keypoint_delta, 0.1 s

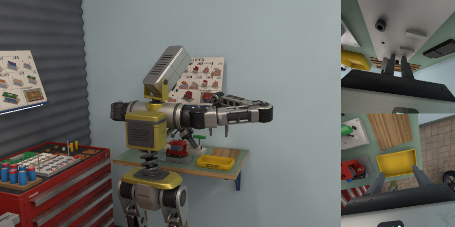R 257 470 1743, 5 99 13, 93 1 -38, 76. L 145 611 1984, 54 81 -22, 38 0 93, 17. Base. Camera 651, 0 20 98, 100 1 0

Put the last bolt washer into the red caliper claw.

R500500500 L501501500498500496501500505 B500500500
